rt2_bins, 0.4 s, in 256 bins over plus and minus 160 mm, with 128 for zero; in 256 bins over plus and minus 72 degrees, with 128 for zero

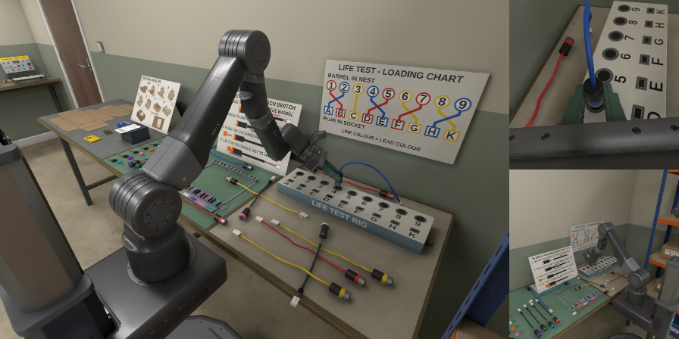R 661 -191 96, 27 -78 -57, -95 -32 0, 22. Base. Camera -141 -498 605, 65 57 -51, 65 -76 -2

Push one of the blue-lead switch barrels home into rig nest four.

0 129 127 121 127 128 128 254 128 128 128
